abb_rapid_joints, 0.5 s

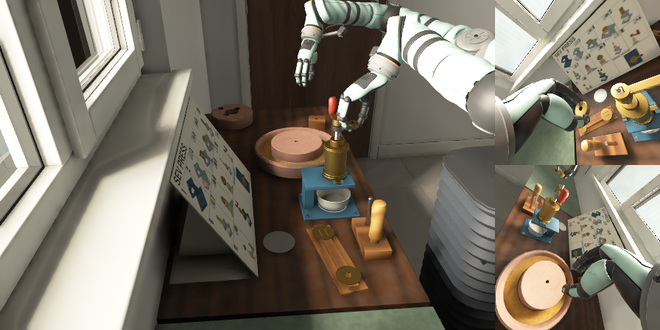R joints 83 84 -55 93 138 -80 -5, 553 -292 250, 0 0 -100, 57 82 0, 35, tips 13 16 105, 17 63 106, 3 63 105. L joints 112 48 -69 109 122 -133 152, 509 68 273, -1 0 -100, -92 -38 1, 19, tips 13 -25 104, 19 -57 106, 3 -54 105. Torso joints 181. Base. Camera 745 856 661, 0 -86 -52, -100 3 -5
T_ROB_R: MoveAbsJ [83.2,84.3,-54.8,92.6,137.9,-79.6,-4.6], vmax, fine, tool0;
T_ROB_R: g_MoveTo 34.6;
T_ROB_R: Set_thumb [12.7,15.7,104.6];
T_ROB_R: Set_index [17.5,63.1,105.8];
T_ROB_R: Set_middle [3.5,62.5,105.4];
T_ROB_L: MoveAbsJ [111.6,48.2,-69.3,109.0,121.8,-132.6,151.6], vmax, fine, tool0;
T_ROB_L: g_MoveTo 18.6;
T_ROB_L: Set_thumb [12.5,-24.6,103.8];
T_ROB_L: Set_index [18.6,-57.3,105.5];
T_ROB_L: Set_middle [3.0,-54.2,104.6];
Set_torso [181.5];
Set_base [0.0,0.0,0.0];

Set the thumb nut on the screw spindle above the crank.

T_ROB_R: MoveAbsJ [83.4,84.3,-54.9,92.6,137.9,-79.6,-4.5], vmax, fine, tool0;
T_ROB_R: Set_thumb [12.9,15.3,104.2];
T_ROB_R: Set_index [17.5,63.9,105.4];
T_ROB_R: Set_middle [3.5,62.9,105.1];
T_ROB_L: MoveAbsJ [132.0,33.2,-88.8,85.5,134.9,-126.7,160.3], vmax, fine, tool0;
T_ROB_L: g_MoveTo 3.6;
T_ROB_L: Set_thumb [14.6,-39.6,98.9];
T_ROB_L: Set_index [17.7,-44.9,102.2];
T_ROB_L: Set_middle [3.3,-50.7,103.5];
